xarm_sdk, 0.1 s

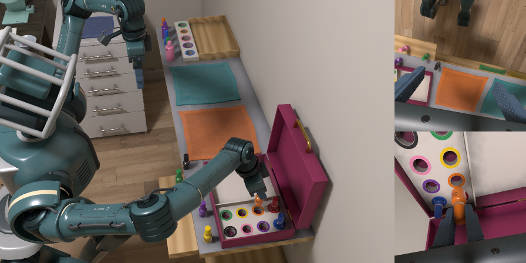R 624 -164 917, 38 0 -93, 0 100 0, 16. L 318 154 1155, 0 0 -100, 0 100 0, 110. Base. Camera 318 -872 1910, 12 70 -70, 99 -17 -1
right.set_servo_cartesian([624.2, -163.7, 917.5, 179.8, 22.1, -179.9])
right.set_gripper_position(126)
left.set_servo_cartesian([317.6, 154.1, 1155.5, -179.9, 0.0, -179.9])
left.set_gripper_position(850)
base.move(0.0, 0.0, 0.0)

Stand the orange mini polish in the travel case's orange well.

right.set_servo_cartesian([626.3, -163.9, 892.7, 179.9, 22.3, -179.9])
right.set_gripper_position(82)
left.set_servo_cartesian([317.3, 154.0, 1155.5, -179.9, 0.0, -179.9])
